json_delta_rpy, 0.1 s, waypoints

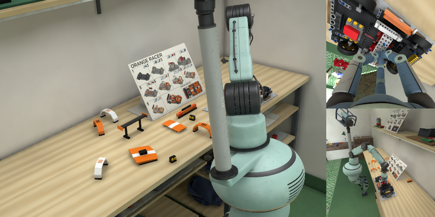R 308 -521 118, -1 1 -100, 0 -100 -1, 0, tips 0 -5 146, 5 3 146, -5 3 146. Base. Camera -696 1075 928, 63 -64 -45, -73 -68 -5

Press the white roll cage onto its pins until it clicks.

{"arm": {"position": {"x": 0.5, "y": 8.1, "z": 5.1}, "rotation": {"roll": 0.2, "pitch": -0.4, "yaw": 0.0}, "thumb": {"thumb_x": 0.0, "thumb_y": -0.6, "thumb_z": -1.1}, "index": {"index_x": -2.2, "index_y": -2.0, "index_z": -3.0}, "middle": {"middle_x": 3.2, "middle_y": -1.9, "middle_z": -3.1}}, "base": {"forward": -0.3, "left": -0.7, "turn_left": 0.0}}
